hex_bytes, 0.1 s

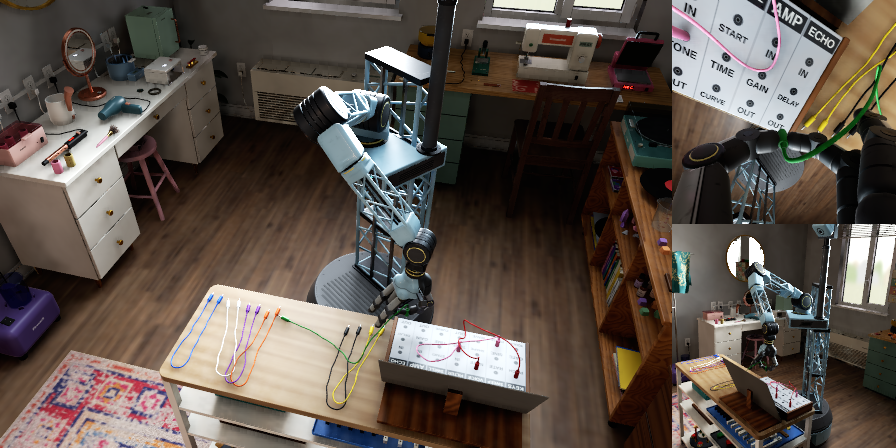R 220 1289 1127, -6 100 -2, -99 -6 -16, 5, tips 0 -17 158, 30 97 176, 0 12 160, -30 104 172. Base. Camera 1410, 0 63 77, 100 0 0

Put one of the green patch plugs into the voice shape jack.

8257E273280080B7B0FFF8008008008008008008008008008007EA80C800800800
